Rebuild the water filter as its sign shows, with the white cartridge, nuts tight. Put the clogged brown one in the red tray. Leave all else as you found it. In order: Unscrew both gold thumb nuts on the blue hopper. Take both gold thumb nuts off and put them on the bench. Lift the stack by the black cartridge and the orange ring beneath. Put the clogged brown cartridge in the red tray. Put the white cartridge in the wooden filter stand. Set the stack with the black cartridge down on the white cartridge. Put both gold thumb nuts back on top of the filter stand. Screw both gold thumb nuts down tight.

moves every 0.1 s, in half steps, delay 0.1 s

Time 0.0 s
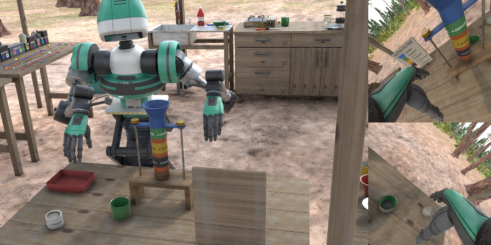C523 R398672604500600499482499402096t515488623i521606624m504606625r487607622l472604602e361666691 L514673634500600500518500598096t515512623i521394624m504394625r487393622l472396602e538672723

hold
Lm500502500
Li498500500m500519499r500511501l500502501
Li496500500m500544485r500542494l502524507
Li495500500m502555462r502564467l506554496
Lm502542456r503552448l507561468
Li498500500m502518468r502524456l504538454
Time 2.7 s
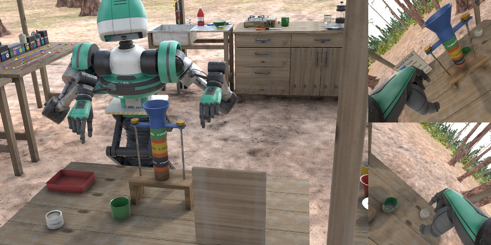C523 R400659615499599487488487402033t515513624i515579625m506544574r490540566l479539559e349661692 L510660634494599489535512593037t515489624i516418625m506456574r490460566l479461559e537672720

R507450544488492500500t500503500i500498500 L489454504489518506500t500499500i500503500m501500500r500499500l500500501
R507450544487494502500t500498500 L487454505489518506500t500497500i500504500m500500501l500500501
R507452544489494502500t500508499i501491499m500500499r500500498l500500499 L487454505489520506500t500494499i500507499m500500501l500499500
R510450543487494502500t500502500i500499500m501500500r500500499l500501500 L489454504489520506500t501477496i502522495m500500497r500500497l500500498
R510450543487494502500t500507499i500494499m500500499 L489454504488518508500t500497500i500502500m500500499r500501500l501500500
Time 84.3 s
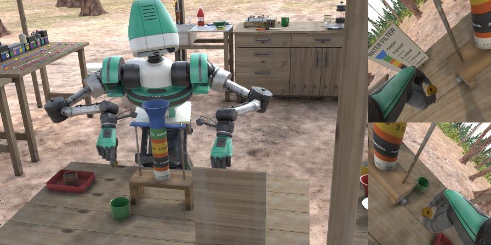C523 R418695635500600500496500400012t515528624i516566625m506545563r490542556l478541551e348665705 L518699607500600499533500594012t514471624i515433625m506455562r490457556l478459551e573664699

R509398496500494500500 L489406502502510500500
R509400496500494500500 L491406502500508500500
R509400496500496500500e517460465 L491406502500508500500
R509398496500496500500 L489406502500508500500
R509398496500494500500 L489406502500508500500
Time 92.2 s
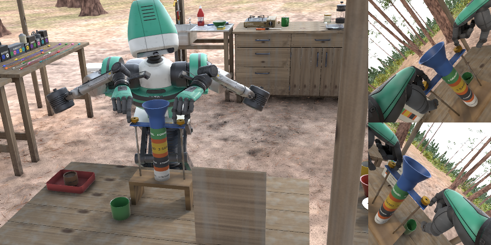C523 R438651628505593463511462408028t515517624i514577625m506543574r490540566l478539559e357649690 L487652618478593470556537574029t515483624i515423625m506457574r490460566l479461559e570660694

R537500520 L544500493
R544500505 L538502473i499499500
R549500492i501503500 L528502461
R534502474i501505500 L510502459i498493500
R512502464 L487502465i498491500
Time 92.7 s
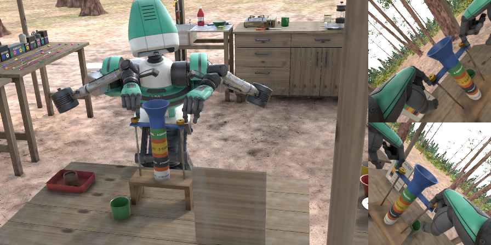C523 R449651629504593463511463408028t515517624i515575625m506543574r490540566l478539559e365648684 L496652613478593470556537574027t515483624i515426625m506457574r490460566l479461559e572660695

R483504466 L466502485i499496500
R462502476 L456502507
R451500492i499503501 L460500526
R449498508i498498500e459498528 L467498540i502504500
R466496528i498495500 L487496544i503508500e517492518
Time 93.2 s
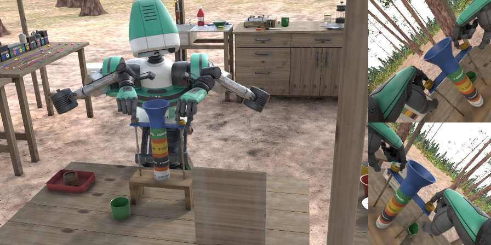C523 R442652623505593463512463408031t515517624i516583626m506543574r490540566l478539559e362649686 L488653613478593470555537575032t515483624i513416625m506457574r490460566l479461559e568661691

R488494538i499494500 L513496537i502510500
R516496532 L536496515i501506500
R535500519 L544500493i500503500
R544500505i501500500 L540500474i499499500
R551502492 L530502461i498495500
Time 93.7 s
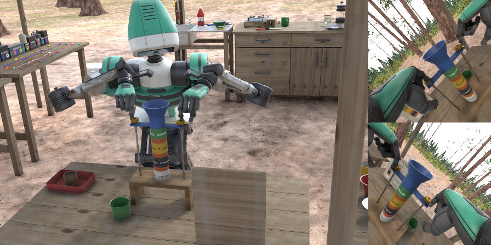C523 R444650631505593463511462408026t515517624i514573625m506543574r490540566l478539559e361648687 L493652617478593470556537574025t515483624i516430625m506457574r490460566l479461559e573659697

R536502475i501505500 L510502459i498493501
R512502464i501506500 L487502465i498490501
R484504468i500502500 L466502485i499496500
R462504476i499503500 L456502507i500498500
R453500492 L460500526i501501500
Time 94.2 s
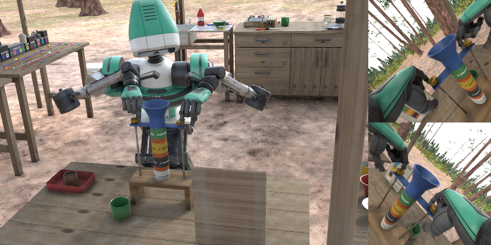C523 R446652624505593463512463408030t515517624i517580626m506543574r490540566l478539559e364649685 L491653611478593470555537575031t515483624i513419625m506457574r490460566l479461559e569660691

R451498510i498497500 L470498539i502504500
R466496528i499494500 L489496543i502508500
R488494536i500494500 L513496537i502509500
R516496532i500498500e503492496 L536496515i501506499
R536500522e518490483 L544498493
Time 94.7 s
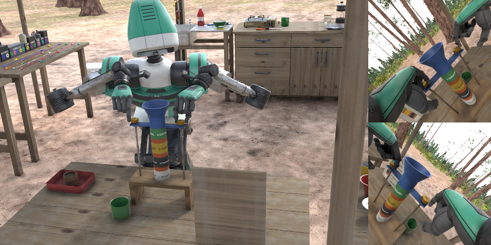C523 R440651630505593463511463408028t515517624i514576625m506543574r490540566l478539559e358649689 L489652619478593470556537574028t515484624i516425625m506457574r490460566l479461559e572660695

R545500507 L540500474i499499500
R549500492 L530502461i498496501
R534502474i501504500 L510502459i498493501
R512502464i501506500 L486502467i498491501
R484504466 L466504485i499497500
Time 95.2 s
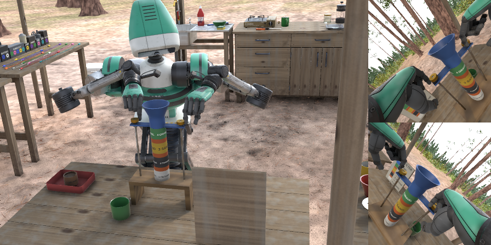C523 R449651627504593463512463408027t515517624i516574625m506543574r490540566l478539559e366648684 L495653611478593470556537574028t515483624i515424625m506457574r490460566l479461559e571660693

R462502476 L456502505
R452500494 L460500526
R449498508i498498500 L467498540i502503500
R466496528i498495500 L487496544i503507500
R488496538i499494500 L513494537i502509500
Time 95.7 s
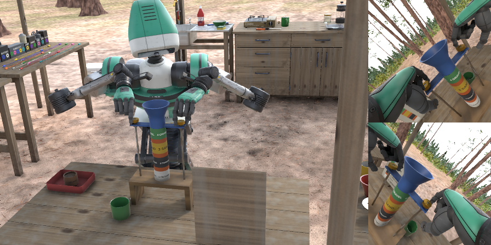C523 R439652626505593463511463408030t515517624i515579625m506543574r490540566l478539559e358650689 L486653616478593470556537574030t515483624i515421625m506457574r490460566l479461559e569661692

R516496532e500492498 L536496515i501506500
R535498519 L544500493i500503500e523488525
R546500505 L540500474i499500500
R551502492 L533502460i498496500
R536502475i501505501 L511502457i498493500
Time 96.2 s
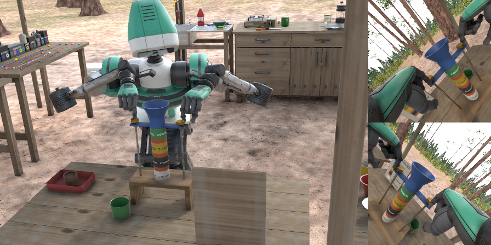C523 R447651631505593463511463408026t515517624i515572625m506543574r490540566l478539559e363648685 L495652615478593470556537574025t515483624i516430625m506457574r490460566l479461559e573659697

R512502464i501506501 L485502464i498491500
R484502458 L460500477i499497500
R468500459i500502500 L447498489
R475498474498500500500 L464498499
Ri499499500 L487500502i501501500
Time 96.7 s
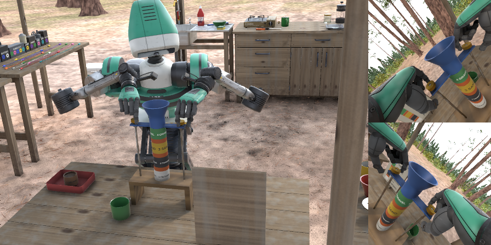C523 R444651621505593463511463408029t515517624i516578626m506543574r490540566l478539559e364649685 L487653609478593470556537574029t515483624i514422625m506457574r490460566l479461559e566661689

hold
R502500500 L502500500
hold
R498500500
hold
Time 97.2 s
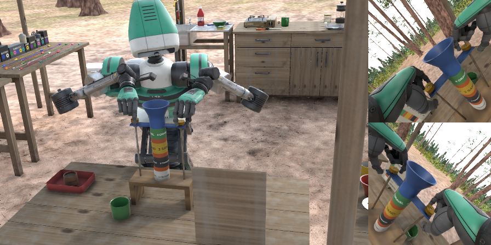C523 R445651621505593463511462408029t515517624i515577626m506543574r490540566l478539559e363649685 L487653609478593470556537574029t515483624i515423625m506457574r490460566l479461559e566661689

hold
hold
R480498516 L497500526
R463500531e461496529 L494500550
R468498538 L502498551
R490496539i500498499 L515496538
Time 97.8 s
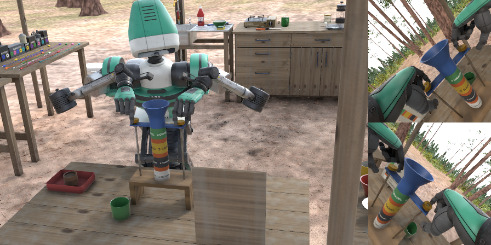C523 R440652625505593462511462408029t515517624i515579626m506543574r490540566l478539559e358649690 L486653615478593470556537574031t515483624i515419625m506457574r490460566l479461559e570660692

R516498532 L534498513i500504500
R534500521 L542498492502502502500
R546500505 L542500472i498501500
R551500492 L535502458
R536502475i501504501 L513504456i497494501
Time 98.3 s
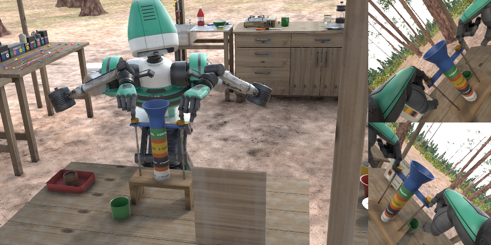C523 R446651631505593462511462408027t515517624i515573624m506543574r490540566l478539559e363648685 L494652617477593470556538574025t515483624i516430625m506457574r490460566l479461559e573660697

R512502464 L487504465i498491501
R484502466 L464502486i500497500
R464502478 L456500507i501499500
R452502494 L460498526i501501500
R449498508 L467496540i502505500
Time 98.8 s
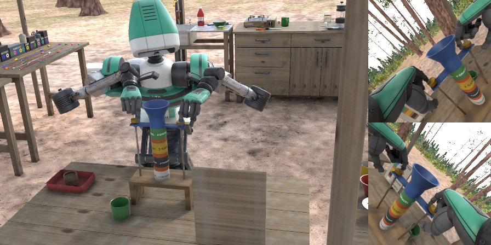C523 R445652623505593463512463408031t515517624i516581626m506543574r490540566l478539559e362649687 L490653611477593471555537574031t515483624i513418625m506457574r490460566l479461559e568661691

R466496528i498494500e469496524 L487496544i503509500
R488496538i499494500 L515496538i502509499
R516496532i500498500 L536496515i500503500
R537498520 L542500492500500500500i499499500
R546500505 L538500473
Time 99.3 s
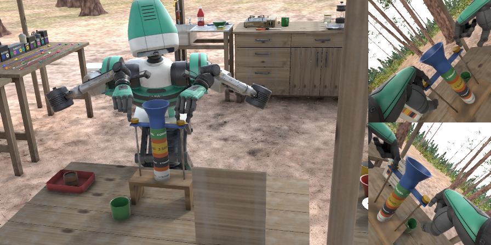C523 R441651630504593462511462408028t515517624i514575625m506543574r490540566l478539559e359648689 L491652619477593470556538574027t515484624i516427625m506457574r490460566l479461559e573660697

R549502492i501503500 L530502461i498495500
R534502474i501505500 L510502459i498493500
R512502464i500506501 L487502465i498490501
R484504468 L466502485i500497500
R464504478i500503500 L456502507
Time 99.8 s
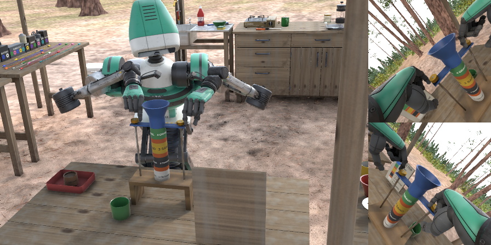C523 R449652626504593463512463408028t515517624i515577626m506543574r490540566l478539559e365649684 L494653610477593471556537574029t515483624i514422625m506457574r490460566l479461559e570661692

R454500497i499501500 L460500526
R454498515e461498529 L468498538i502505500
R467494532i498494500 L489496543i503508500
R487494542i499492499 L513494537i502509500
R514498542i500494499 L533496517i501506500
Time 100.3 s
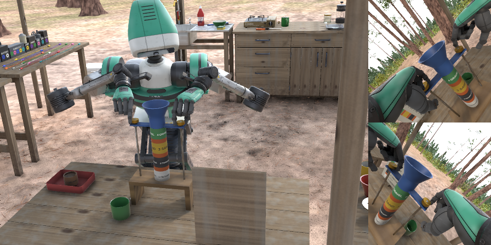C523 R439652628505593463511462408030t515517624i514579626m506543574r490540566l478539559e357649690 L487653618477593470556537574029t515483624i516422625m506457574r490460566l479461559e571661694

R532500531i501498500 L542500494i500502500
R548500506 L540500474i499499500
R553500480i500501500 L530502461i498496500
R530500463 L508500461i498494501
R498500459 L484502466i498492501
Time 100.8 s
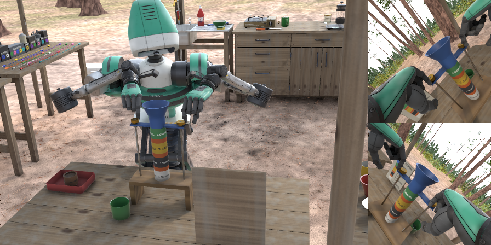C523 R449651630504593463512462408028t515517624i515576625m506543574r490540566l478539559e366648684 L496653614477593470556538574027t515483624i516427625m506457574r490460566l479461559e572660695

R475504470e484498509 L466502487e482500476
R462504486 L458502508
R452502496 L462500527i501500500
R451498508i498497500 L471498541
R464494527i499493500 L490494549i503508500
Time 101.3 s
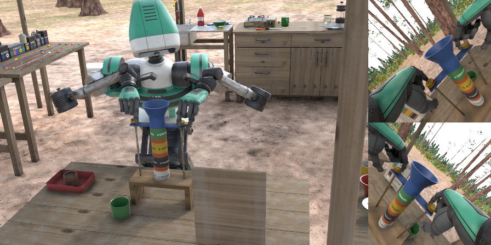C523 R443653624504593463512463408032t515517624i515583625m506543574r490540566l478539559e359649688 L488654613477593470555537574033t515483624i513414625m506457574r490460566l479461559e569661692

R485492544i500492500 L514492544i502511500
R514494544 L539494526i501512499
R534498534i500499500 L550500504
R548502506i500501500 L542502472i499500500
R551502480 L525502450i499497500
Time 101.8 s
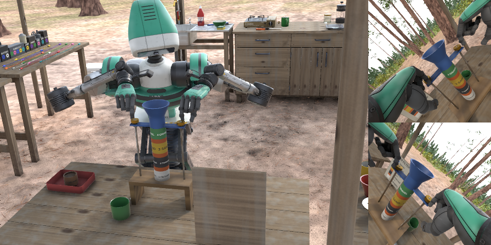C523 R444651633505593462511462408028t515517624i515575625m506543574r490540566l478539559e361648687 L495653619477593470556538574027t515484624i516427625m506457574r490460566l479461559e575659699

R528500465e531492480 L495500454
R500500461e505494497 L471500472i500498500
R477502473 L460500496
R462504484i500502500 L462502515
R452502496 L463500529
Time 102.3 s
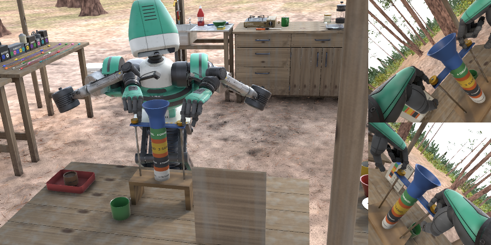C523 R448652625505593463512462408029t515517624i516578626m506543574r490540566l478539559e363648685 L492653611478593470555537575030t515483624i513421625m506457574r490460566l479461559e570661693

R447498510 L463496539i503505500
R459494528i498492500 L480494549i503511500
R483492543i499490500 L504492550i504516500
R513494546i500494500 L536492532i502515500
R536498534i500499500 L552500505
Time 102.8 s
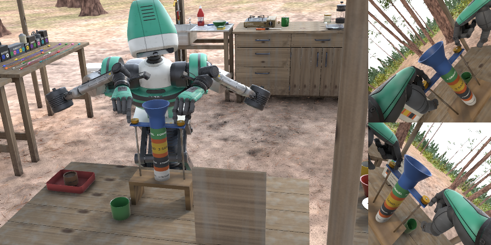C523 R439652630505593462511462408028t515517624i515575626m506543574r490540566l478539559e357649690 L488653620477593470556537574028t515483624i516425625m506457574r490460566l479461559e573660697

R550500506i500501500 L545504470i499498500
R551502480i500502500e546488466 L525500450i499495500
R528500465 L493500454
R498498459 L469498471
R478498457 L452498484
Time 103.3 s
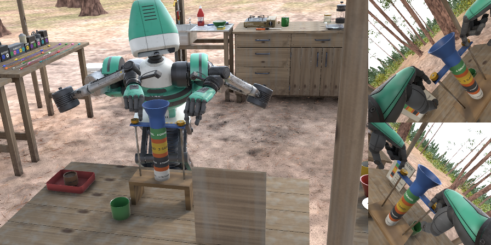C523 R449652628504593463511463408028t515517624i515576625m506543574r490540566l478539559e365647684 L495653611477593471556537574028t515483624i515424625m506457574r490460566l479461559e570661693

R468500459i500501500 L449498492
R473500474 L462498498
R487500493
hold
hold
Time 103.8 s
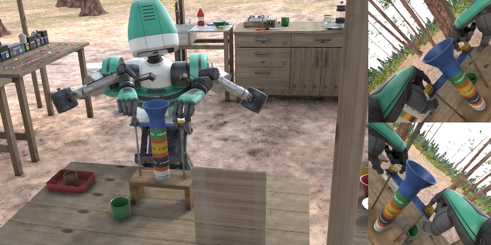C523 R444652621505593463511462408028t515517624i515577626m506543574r490540566l478539559e363648686 L486653609478593470556537574029t515483624i515423625m506457574r490460566l479461559e566661689

L502500500
hold
hold
hold
R500498500
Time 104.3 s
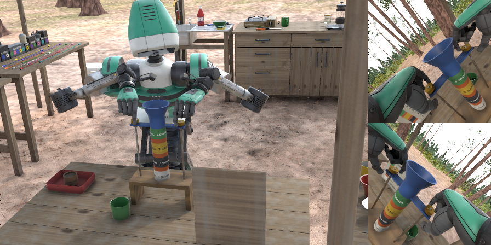C523 R445652621505593463511462408028t515517624i515577626m506543574r490540566l478539559e363648686 L487653610477593470556537574029t515483624i515423625m506457574r490460566l479461559e566661689

hold
R500498500502500500500t500503500i500497500 Lt501497500i500502500
R500498500506496501500t500504500i500496500 L500498500504496499500
R500496498510492502500t501509499i501491499m500500498r500501498l500500499 L498496498509492496500t501491499i501507499m500500499r500500498l500500499
R501494496515486505500t500501500i500498500m500500501r500501500l500500501 L497494495516486491500t499500500i499500500m500500501r500501500l500500501
R501492494521480506500i500501500m500500501r500500501 L497494495521480488500t500494499i500506499m500500499r500500499l500499500
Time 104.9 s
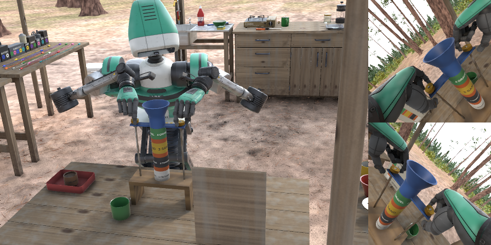C523 R445651620505595468516468407020t515523624i515572625m506543573r490540565l478539559e364647685 L487653609481595474553533578021t516478624i516428625m506456573r490460565l479461559e563660686

R501492496525476507500 L497492495523476488500t499502501i499498501m500500501r500500501l500500501
R501492496527476508500t500499500 L496492497525476489500t500496500i500505500m500500499r500499500l500500499
R501492494525478507500 L496492497525478489500t500503501i500498501m500500501r500500501l501500500
R503492495523478507500 L497492495523480488500t500502500i500499500
R503494496519482506500 L497494495517484489500l500500501
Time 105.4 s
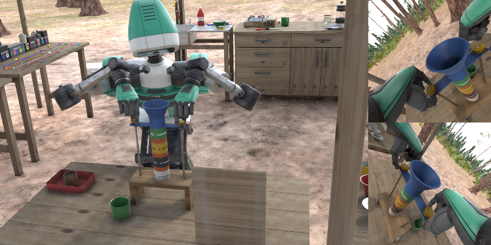C523 R445650620502600492537492407023t515520624i515574625m506543574r490540566l478539560e369643682 L487651609495600493538508592020t515477624i515429625m507457574r490460566l479461559e553652676

R500494498514488503500 L498496498512488492500
R500496500506494501500
L500498502
hold
hold
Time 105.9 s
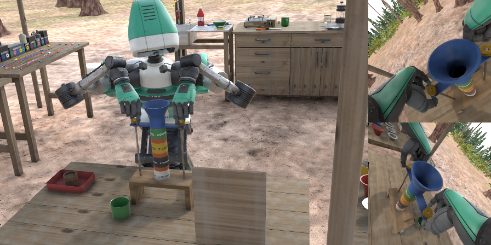C523 R445649620500600500544500410023t515520624i515574625m506543574r490540566l478539560e371642681 L487651608500600500531500595023t515479624i515427625m507457574r490460566l478461560e550650674

hold
hold
R500500500
hold
R500500500
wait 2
Rt500505500i500495500 Lt500495500i500505500
hold
Ri500495500 Lt500495500i500505500
Rt500504500i500495500 Lt500496500i500505500
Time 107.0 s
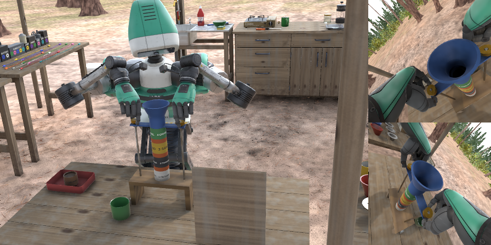C523 R445649620500600500544500410017t515524624i515570625m506543574r490540566l478539560e371642681 L487651608500600500531500595017t515475624i515431625m507457574r490460566l478461560e550650674

Ri500495500 Lt500496500i500505500
Rt500503500i500497500 Lt500496500i499500500
Rt500504500i500500499 Lt500499500i500503500
Rt500510498i501488497m500500499r500500499l501500499 Lt501489497i502514496m500500498r500500498l501500498
Rt502520493i504476492m500500497r500500497l501500497 Lt502478492i504525491m500500497r500500497l501500497
Rt503529488i505468487 Lt503471488i505532486m500500497
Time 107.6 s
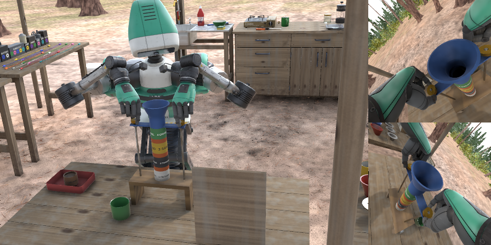C523 R445649620500600500544500410012t515528624i515567625m507543574r490540566l479539559e371642681 L487651608500600500531500595012t515472624i515433626m507457573r490460565l479461559e550650674

R500500502500514500500m500500497r500500497 L500498502500512500500i505530487m500500497r500500497l501500497
R500498502500538500500t503529489m500500497r500500497l501500498e507484497 L500498502500536500500t503471488m500500497r500500497
R500498502500552500500m500500497r500500497l501500498 L498498502500554500500t503471489i503530487m500500497l501500498
R500500502500558500500t506529489m500500497r500500497l500500498 L498498502500560500500t501472489m500500497r500500497l500500498
R500500502500550502500m500500497r500500497l500500498 L497498504500552500500
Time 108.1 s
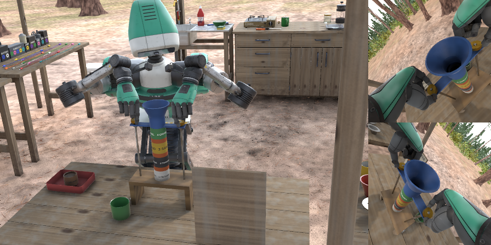C523 R445649619501600500517500401010t512529624i518565625m507543569r490540561l479539555e374639679 L487651608500600500556500583010t519470624i515435625m507456568r490460561l480461555e551651674

R498498502500534502500 L497498504500536502500m500500497r500499497l500500498
R498498502500524500500t509529488m500500497r500501497l500501498 L497498504500524502500
R498498502500520500500 L497498505500522500500t495472489m500500497r500499498l500499498
R498498502500520500500t511529488m500501497l500501498 L497498505500522500500
R498498502500498500500 L498498502500496500500
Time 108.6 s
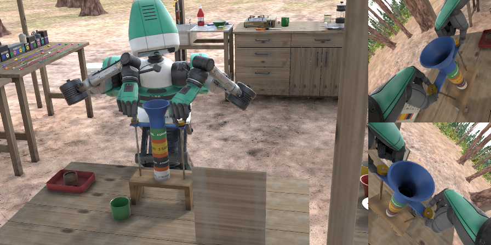C523 R445649619500600500488500401010t511529624i518565625m507543565r491541557l479540553e378637678 L487651608500600500578500563010t521470624i515434625m507456564r490459558l479460552e550651674

Rr499501499l500501499 L498498502500488500500t494472489i506531487m500499499r499499499l500499499
hold
L500498502
Rt510530488m500501499r500502499 Lt494472489r500499499l500499499
R500498502500502500500
R499498504500512500500
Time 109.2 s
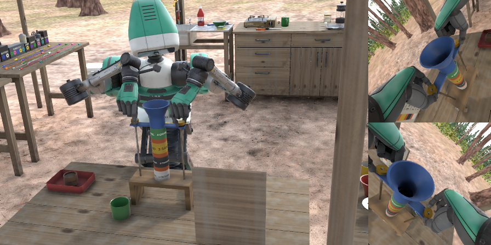C523 R445649619500600500491500400011t513529624i518565625m507545563r490542556l478542551e377637678 L487651608499600500575500566011t520470624i515435625m507455563r490458556l478459551e550651674

R499498506500524500500e513482497 Lt493472489r500499500
R499498504500520500500t511530488l500500499
hold
hold
R499496504t509525491i501475490 Lt492472488i506532486
